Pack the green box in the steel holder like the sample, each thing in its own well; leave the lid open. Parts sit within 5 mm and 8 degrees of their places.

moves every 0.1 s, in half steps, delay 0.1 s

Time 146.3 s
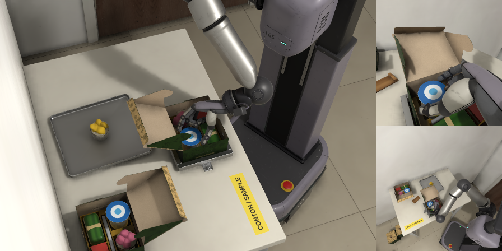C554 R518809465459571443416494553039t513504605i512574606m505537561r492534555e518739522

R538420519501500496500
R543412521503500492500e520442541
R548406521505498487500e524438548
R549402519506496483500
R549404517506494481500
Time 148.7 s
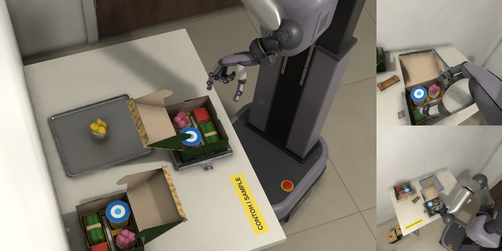C554 R535776472474580446414506550039t513504605i512574606m505537562r492534555e524719539

hold
hold
hold
hold
hold
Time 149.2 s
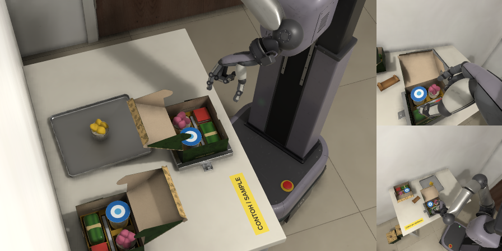C554 R535776472474580446414506550039t513504605i512574606m505537562r492534555e524719539

done
